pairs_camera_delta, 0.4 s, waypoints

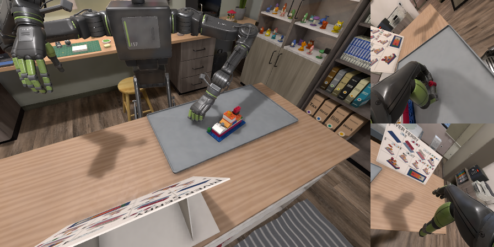R -400 -139 518, -1 70 71, 17 70 -69, 96, tips 15 -12 123, 21 106 124, 4 106 125, -13 107 122, -28 104 102. L 59 -21 843, -1 70 71, 82 -40 41, 4, tips 17 -32 106, 19 -60 108, 6 -43 74, -10 -41 66, -22 -39 59. Base. Camera 1390, 1 -70 -71

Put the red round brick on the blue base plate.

R: position x=+0 y=+0 z=+0 | L: position x=+0 y=-2 z=-2 grip=-4 thumb thumb_x=+1 thumb_y=-7 thumb_z=-3 index index_x=+1 index_y=+7 index_z=-4 middle middle_x=+0 middle_y=-1 middle_z=-5 ring ring_x=+0 ring_y=+0 ring_z=-5 little little_x=+1 little_y=-1 little_z=-3 | base forward=+0 left=+0 turn_left=+0.0
